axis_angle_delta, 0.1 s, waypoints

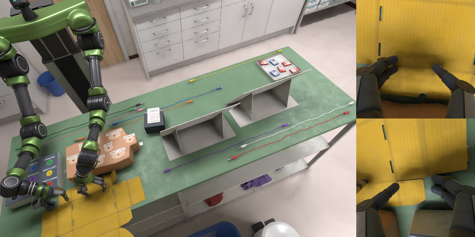R 744 -240 22, 27 16 -95, -12 -97 -19, 64, tips 0 -42 143, 12 39 142, -12 38 141. L 773 -56 21, 32 2 -95, -6 -100 -4, 71, tips 0 44 145, 12 -44 146, -12 -44 146. Base. Camera 1289 301 1078, -57 17 -81, 41 91 -9

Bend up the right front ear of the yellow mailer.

right position: 0.1 0.1 -0.3; rotation: 0.98 -0.15 -0.11 0.7; gripper: 4.9; thumb: 0.0 1.2 -0.8; index: 0.0 -0.7 -0.6; middle: 0.0 -0.7 -0.6
left position: -0.1 0.1 -1.1; rotation: 0.44 0.89 0.15 0.5; gripper: 7.1; thumb: 0.0 0.1 0.0; index: 0.0 0.1 0.0; middle: 0.0 0.1 0.0
base: 0.0 0.0 0.0
